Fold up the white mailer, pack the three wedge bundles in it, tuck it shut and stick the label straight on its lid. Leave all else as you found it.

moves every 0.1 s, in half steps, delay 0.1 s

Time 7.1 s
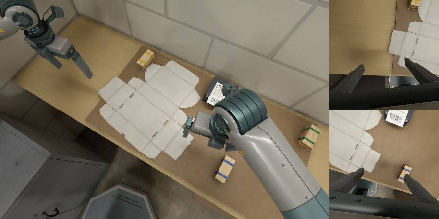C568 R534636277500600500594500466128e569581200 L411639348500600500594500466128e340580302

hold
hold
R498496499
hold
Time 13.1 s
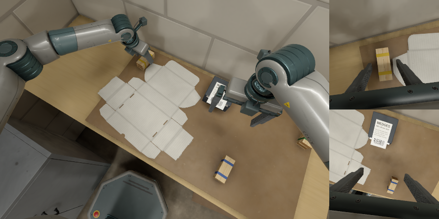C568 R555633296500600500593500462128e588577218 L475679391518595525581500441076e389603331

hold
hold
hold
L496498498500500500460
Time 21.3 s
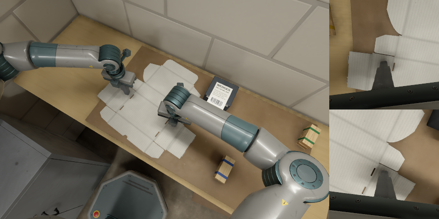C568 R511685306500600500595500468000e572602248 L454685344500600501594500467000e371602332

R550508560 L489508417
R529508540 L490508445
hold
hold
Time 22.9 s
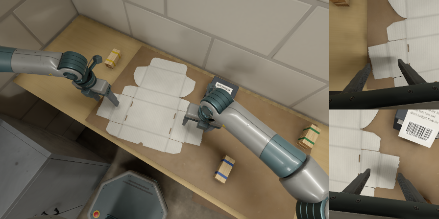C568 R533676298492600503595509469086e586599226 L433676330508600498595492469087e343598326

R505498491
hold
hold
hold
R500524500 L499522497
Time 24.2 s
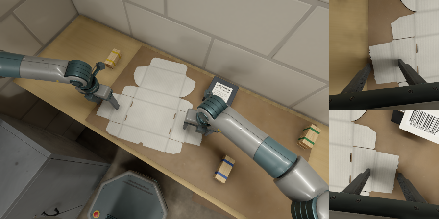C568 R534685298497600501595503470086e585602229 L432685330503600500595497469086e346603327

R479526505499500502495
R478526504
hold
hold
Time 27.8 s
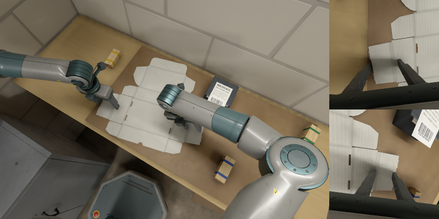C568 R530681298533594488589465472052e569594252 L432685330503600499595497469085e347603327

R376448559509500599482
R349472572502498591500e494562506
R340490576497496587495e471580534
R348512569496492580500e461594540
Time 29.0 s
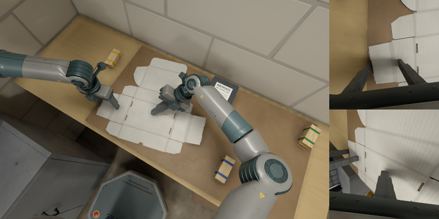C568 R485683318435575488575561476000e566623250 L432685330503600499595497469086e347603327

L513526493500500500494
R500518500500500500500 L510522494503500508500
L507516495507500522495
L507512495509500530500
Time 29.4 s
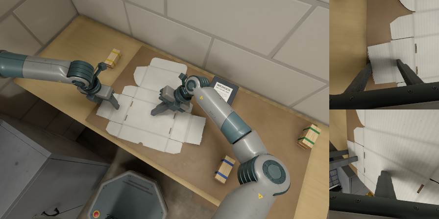C568 R485684318435575488575562476000e566624250 L433685330501600500595499469079e350603328

L509508496511500535492e598482520
L507510495510500532500
L507512495508500527490
L506514497507500522500
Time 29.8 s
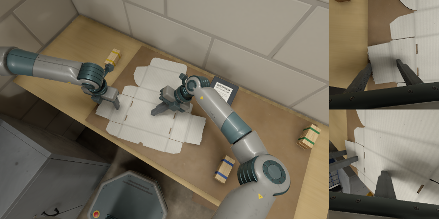C568 R485684318434574488575562476000e566624250 L433684330487599505594514470078e360600330

L506516497506500519487
L505516496506500519500
L506520497506500519487
L507518495506500519500
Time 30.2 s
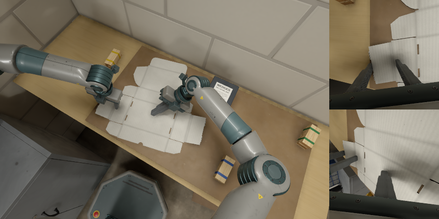C568 R485684318434574489575562476000e566624250 L433682330476597508592525471073e367597332

L510520494506500519488
L513518493508500524500
L515518492508500527489
Re496504503 L518516491509500530500e599492496
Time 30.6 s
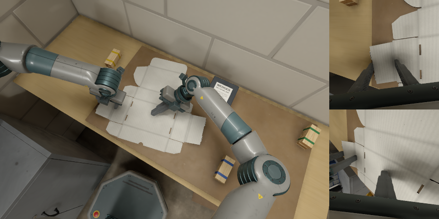C568 R485684318434574488575562476000e566624250 L433682330466593511589536472067e375596332

L518520491509500530500e599484493
Le576486493
L515522492
L513526493500502500500
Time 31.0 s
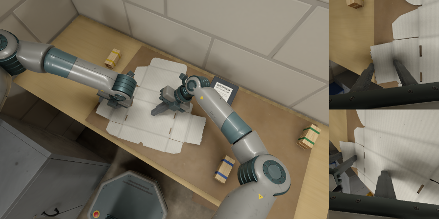C568 R485684318434574489574562476000e566624250 L434680330448584516580554475063e391592331

hold
hold
hold
hold
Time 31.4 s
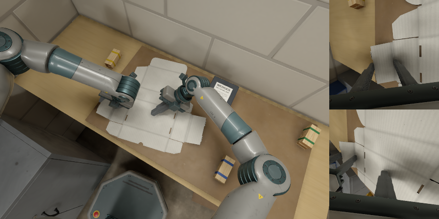C568 R485684318434574489574562476000e566624250 L434680330447583517579556475062e392592331

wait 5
L505526496490500472510
L498516495482498448505
L503482486478488423500
L511438467479470412512
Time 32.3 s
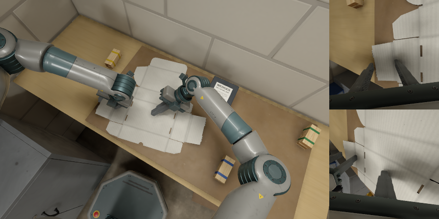C568 R485684318434574488574563476000e566624250 L433681330455588514584547474064e385592332

L524414442487440425500
L537416422494412443506e397478484
L550446409496394464500
L559474409499388477503
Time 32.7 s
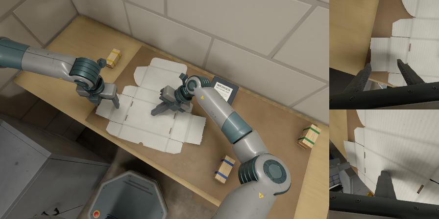C568 R485684318434574488574563476000e567624249 L437671322494600502600506497082e358590330

L565504412501388485500
L568526418503390490500
L570540424504392493500e600526512
L571548426505394496500e618530508
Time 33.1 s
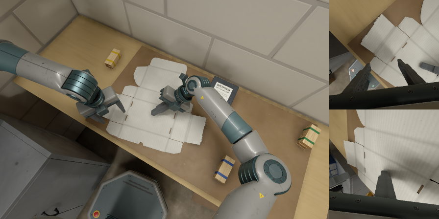C568 R485684318434574488574563476000e566623250 L446669308503600502584496555085e364590331

L564544434505404496504
L552538444505420496500
L534536461504442497500
L518544478
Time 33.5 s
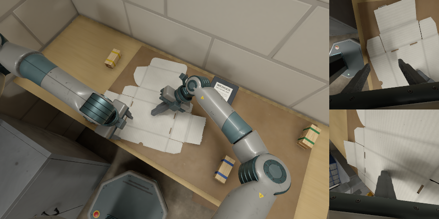C568 R485684318434574488574563476000e567624250 L458676297503600508539492592089e384595332

L507548490
L501546498
L501538503498498499500
L500536504493500501500
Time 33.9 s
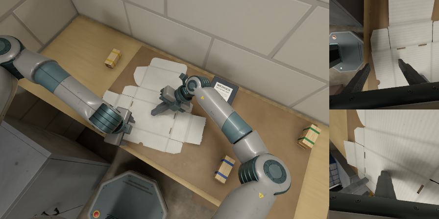C568 R485684318434574488574563476000e567624250 L460684295502600509530491595089e387601332

L499532506490500502500
L501530507
L501530512497500501500
L504528518
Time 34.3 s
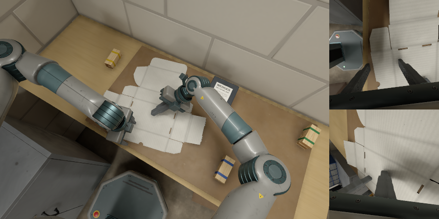C568 R485684318434574489574563477000e566624250 L460685295501600502530497595088e385603332

L504528522502500501495
hold
hold
hold
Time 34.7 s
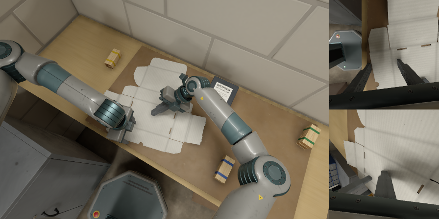C568 R485684318434574489574563477000e566624250 L460685296501600503530497595081e385603332

L501524514497500501500
L501520514486500504500
L501514514475500509496
L502510513465498511500e491510500
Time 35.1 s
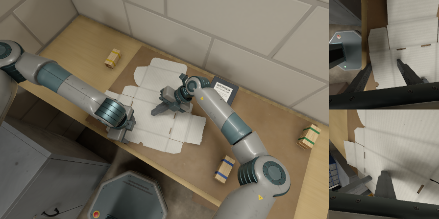C568 R485684318434574489574563477000e566624250 L460685297499600499530501595075e385603332

L500508509465500511500e494514499
L501510507470500509500
L499512506476500508496
L499514506478500507500
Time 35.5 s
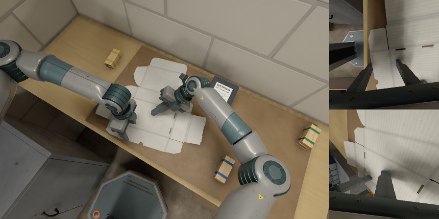C568 R485684318434574489574563476000e566624250 L461683298494598483530518594068e384603332

L498514499478500507500
L498514499478500507500
L498514499478500507495
L498514499478500507500
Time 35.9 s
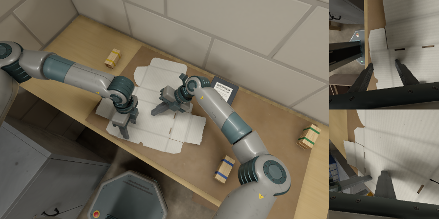C568 R485684318434574489574563476000e566624250 L461683299492597476529526592063e384604332

L496512495476500508500
L497510496470500509500
L496510498465500511495
L497510501462500512500
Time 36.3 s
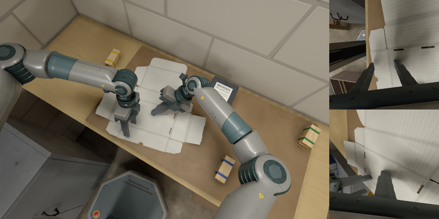C568 R485684318434574488574563476000e566624250 L461682299489593465528536589058e385606332

L496510495465500511500
hold
hold
hold
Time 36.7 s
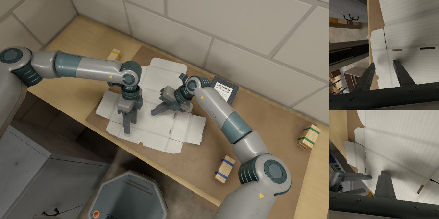C568 R485684318434574488574563476000e566624250 L461681300485587452526550582057e387609331

hold
hold
L492516485516500495510
L490510477538500488517
L490500477551500484500
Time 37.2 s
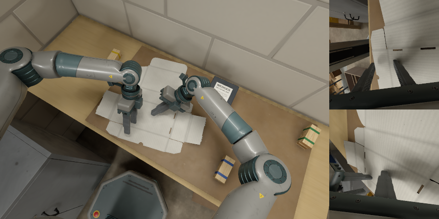C568 R485684318434574488574563476000e566624250 L461680299485587453527549583064e387609331

L491488479554500483512
L491484479555500482500
L495486484556500480505e509446500
L499492488551500481500
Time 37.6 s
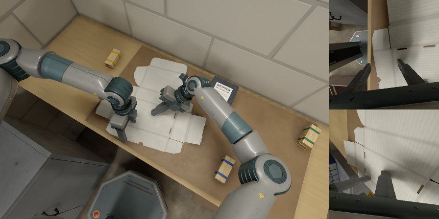C568 R485684318434574488574563476000e566624250 L460680296495599486529515594089e384599332

L499494493540500485500
L500498496523500490500
L498498499512500495500
L498500499
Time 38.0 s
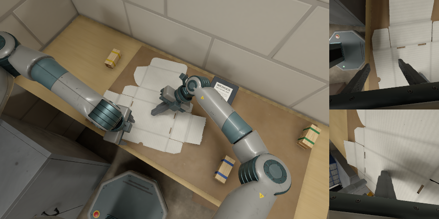C568 R485684318434574488574563476000e566624250 L460679295502600507530493595089e386595332

hold
hold
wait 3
L499504502
hold
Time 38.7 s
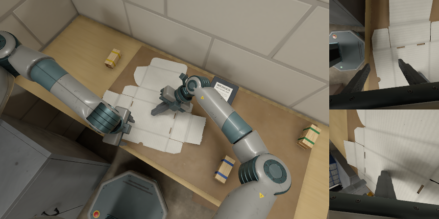C568 R485684318434574488574563476000e566624250 L460679294503600509530491595089e387595332

hold
hold
L499500502
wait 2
L498514504
L499528506
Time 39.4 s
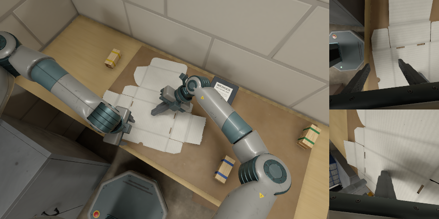C568 R485684318434574488574563476000e566624250 L460679295503600508530491595089e387595332

L499538506
L499536506
L500536504495500502500
L500536504492500503500
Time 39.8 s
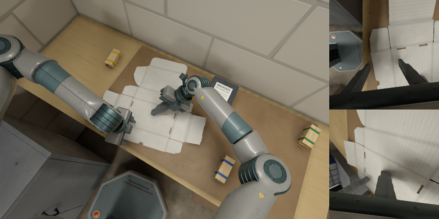C568 R485684318434574488574563476000e566624250 L460685296503600508530491595089e386600332

L502536505492500503500
L501538507
L503536515
L506536523503500499495
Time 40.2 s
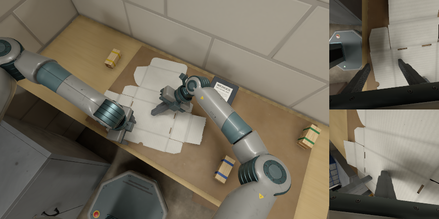C568 R485684318434574489574563477000e566624250 L460685296501600502530497595088e385601332

hold
hold
hold
L503534520500500500495
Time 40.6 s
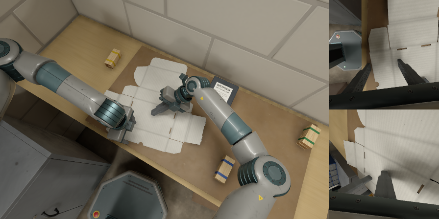C568 R485684318434575490574563477000e566624250 L460685296501600502530498595085e385601332

L503530520492500503500
L501524514481500506497e494516499
L503520515470500509500e491518500
L503516515464500513494e496516500
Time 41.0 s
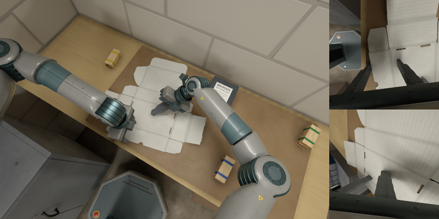C568 R485684318434574490574563477000e566624250 L460685297500600500530500595080e385601332

L501518512465498511500
L502518510470498509491
L502522510476498508500
L502522510478498507489
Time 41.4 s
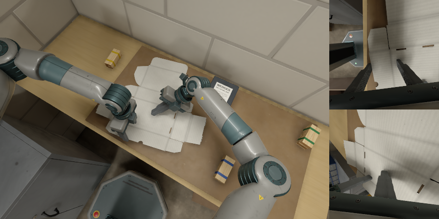C568 R486684318434574490574563477000e566624250 L460683297495599485530516594078e384601332

L501524507478498507500
L501524507478498507500
L501524507478498507500
L501524507477498506500
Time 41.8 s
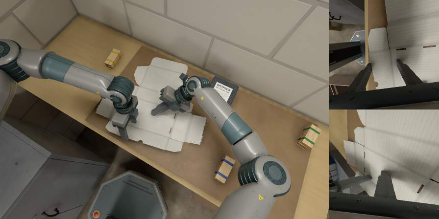C568 R486684318434574489574563477000e566624250 L461682298492596474529527592077e385603332

L502524510473498508500
L502522510468498510500
L501522512465498511500
L501524512467498512500
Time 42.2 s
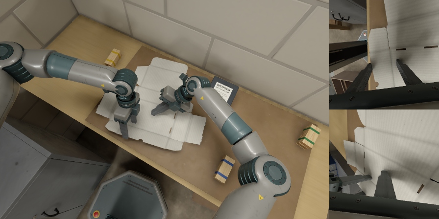C568 R486684318434574489574563477000e566624250 L461681298488592464528538588076e386605332

L502528510476498508482
hold
hold
hold
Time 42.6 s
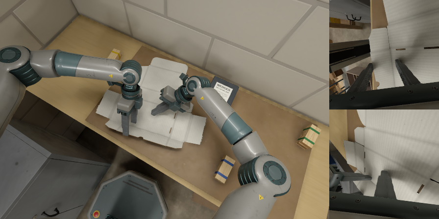C568 R486683318434574490574563477000e566624250 L461679299484585450526553581065e389608331

hold
hold
hold
L495522493520500492513
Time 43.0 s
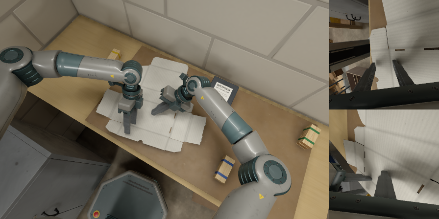C568 R486684318434574489574563477000e566624250 L461681300484585450526552581054e389609331

L491518486541500486521
L492508485556500480500
L494494490558500481514
L495486493558500481500
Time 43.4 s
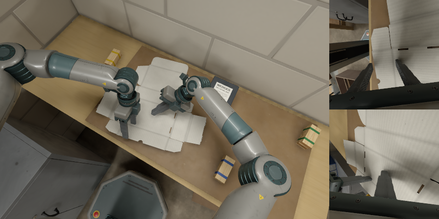C568 R486684318434574490574563477000e566624250 L460681296490595469529532590081e384602332

L497488494558502481504e504444502
L497488492551502481500e512454499
L499492493541502483500e517466498
L500496496526500489500e512482499
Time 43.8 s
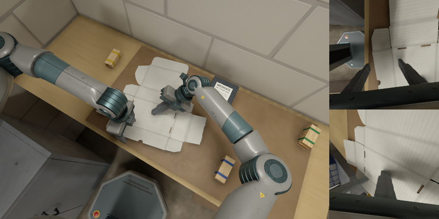C568 R486684318434574489574563476000e567623250 L460680297498600497531503595088e385595332

hold
hold
hold
hold
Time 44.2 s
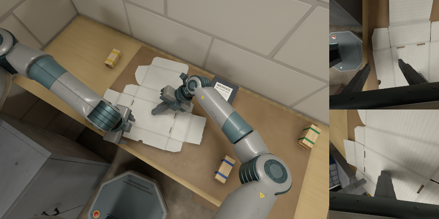C568 R486684318434574489574563477000e567623250 L460679296503600509531491595088e387593332

hold
L496504498522500493509
L495504497535500489491
Re494508503 L496506498504502500500e502520501
L499506502461502513500e460572504
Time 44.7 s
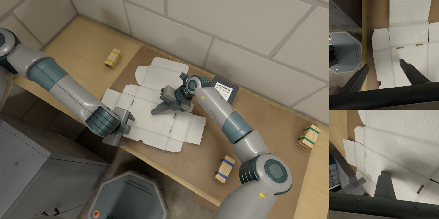C568 R486684318434574489574563477000e567623249 L460680296505598517531482594086e389592332

L499512506464500513500e455582503
L498518508501502498500
L500514509532502487500
L506506514537500486495
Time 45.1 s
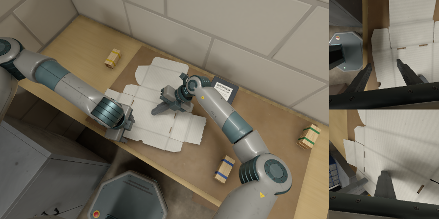C568 R486684318434574489574563476000e567623249 L459681297501600506532494595079e385602332

L508494515526500489500
L504488514
L503480515
L507472522
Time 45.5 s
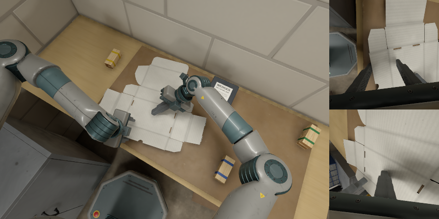C568 R486684318434574489574563477000e567623249 L460681299507597522531476592075e387602332

L508470531498500499500
L513472539495500502500
L515476544490500502500
L515480544483500502500
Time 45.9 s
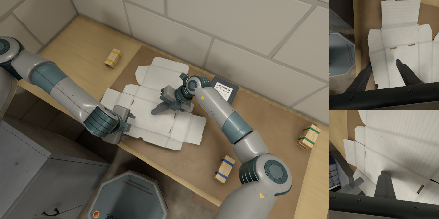C568 R486684319434574490574563477000e567623249 L461677302507598521532478592076e385599332

L515484549480500503500
L516490551478500502500
L518494552478500499500
L516502551476498499500
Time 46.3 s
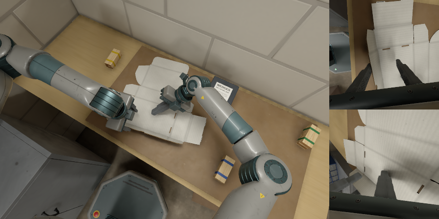C568 R486684319434574489574563477000e567623249 L464675309505599509532490594075e381598332

L515508549480498499500
L513514548486500497500
L514518546
L513522543
